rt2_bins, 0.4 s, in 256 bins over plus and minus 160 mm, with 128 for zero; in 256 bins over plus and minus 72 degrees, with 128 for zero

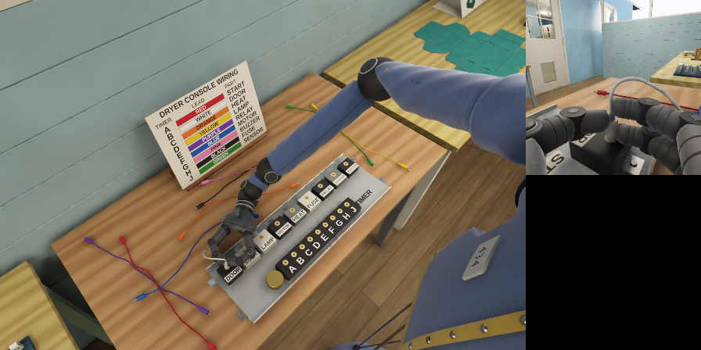R 618 -43 59, -23 97 -8, 97 23 -7, 3, tips 0 -15 158, 15 7 160, -15 14 160. Base. Camera 307 243 1031, 31 -52 -80, -87 -49 -2

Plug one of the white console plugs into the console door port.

0 128 128 131 128 128 128 186 128 113 129 128 144 130 128 141 130 128 128 128
